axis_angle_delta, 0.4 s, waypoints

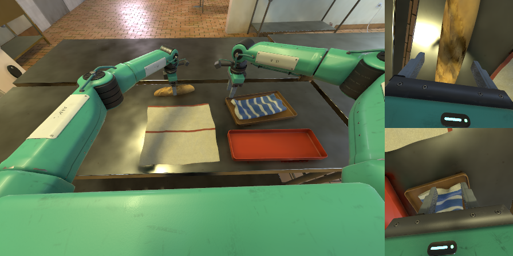R 679 -222 112, 1 1 -100, 100 3 1, 48. L 811 93 45, 9 2 -100, -98 -20 -9, 95. Base. Camera 129 -3 583, 57 -2 -82, -3 -100 0

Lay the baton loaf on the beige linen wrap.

right position: 0.0 -0.1 0.0; rotation: 0.14 0.00 0.99 0.9
left position: 0.3 0.0 -2.2; rotation: -0.08 -0.99 -0.12 0.2; gripper: 7.3
base: 0.0 0.0 0.0
